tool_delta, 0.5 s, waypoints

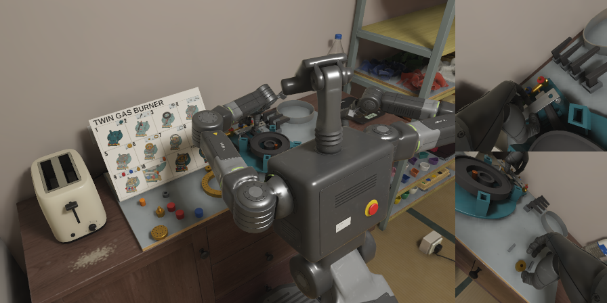R 398 776 1155, 0 100 1, -67 -1 74, 38, tips 15 21 124, 24 74 126, 7 73 125, -10 40 66, -21 39 60. L 56 764 1211, -5 100 -2, 52 1 -86, 9, tips 17 -30 107, 18 -63 108, 7 -44 63, -10 -43 56, -22 -42 51. Base. Camera 847, -3 59 81, 100 5 0

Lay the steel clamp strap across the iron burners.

R500500500500500500499t500500500i500500500m500500500r500500499l501500500 L504502523499505497491t501496498i501506497m500500500r500500500l501500500 B500500500
